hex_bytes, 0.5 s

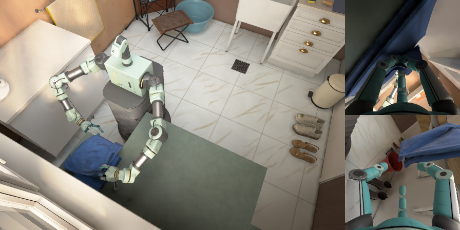R -571 1521 682, 80 35 -50, -34 -42 -84, 72, tips 0 -44 147, 38 22 147, -38 22 147. L -437 1326 338, -83 53 19, -40 -33 -85, 1, tips 0 2 147, 4 -6 148, -12 -10 146. Base. Camera 2183, 0 87 49, 100 0 0

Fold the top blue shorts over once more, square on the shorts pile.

77781599D8208543E27C78008008008008008008008008008048007FD800800800B57800800800800800800800800800800800800
